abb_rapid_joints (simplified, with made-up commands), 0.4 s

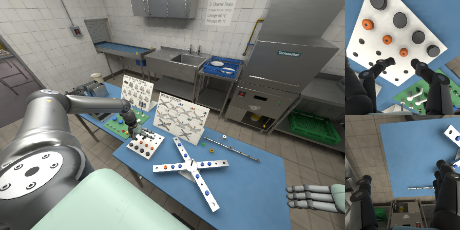R joints 139 62 -133 131 -78 17 62, 396 -322 336, 0 0 -100, 0 100 0, 126, tips 0 -75 145, 23 74 147, 0 74 147, -23 74 147. L joints 81 76 -114 93 -54 -1 52, 432 502 78, 5 -6 -100, -58 81 -8, 32, tips 0 26 145, 23 -103 129, 0 -24 146, -23 -102 129. Torso joints 914. Base. Head 30 43. Camera 125 42 786, 63 37 -69, 50 -86 0
T_ROB_R: MoveAbsJ [139.1,62.3,-133.4,131.3,-77.8,16.7,62.4], v10, fine, tool0;
T_ROB_R: g_MoveTo 126.1;
T_ROB_R: Set_thumb [0.0,-75.3,145.1];
T_ROB_R: Set_index [23.0,73.7,146.7];
T_ROB_R: Set_middle [0.0,73.7,146.7];
T_ROB_R: Set_ring [-23.0,73.7,146.7];
T_ROB_L: MoveAbsJ [81.3,76.1,-113.8,92.7,-53.8,-1.1,51.7], v10, fine, tool0;
T_ROB_L: g_MoveTo 32.5;
T_ROB_L: Set_thumb [0.0,26.2,144.6];
T_ROB_L: Set_index [23.0,-102.5,128.9];
T_ROB_L: Set_middle [0.0,-23.9,146.4];
T_ROB_L: Set_ring [-23.0,-102.5,129.3];
Set_torso [914.3];
Set_base [0.0,0.0,0.0];
Set_head [30.3,43.4];

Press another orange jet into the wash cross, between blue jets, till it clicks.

T_ROB_R: MoveAbsJ [139.3,62.3,-133.4,131.3,-77.9,16.8,62.4], v10, fine, tool0;
T_ROB_R: Set_index [23.0,73.6,146.8];
T_ROB_R: Set_middle [0.0,73.6,146.8];
T_ROB_R: Set_ring [-23.0,73.6,146.8];
T_ROB_L: MoveAbsJ [80.8,73.3,-118.6,89.8,-48.7,0.3,52.2], v80, fine, tool0;
T_ROB_L: g_MoveTo 31.3;
T_ROB_L: Set_thumb [0.0,25.2,145.5];
T_ROB_L: Set_index [23.0,-102.5,129.9];
T_ROB_L: Set_middle [0.0,-22.9,146.4];
T_ROB_L: Set_ring [-23.0,-102.5,128.3];
Set_torso [913.5];
Set_base [0.1,0.0,0.0];
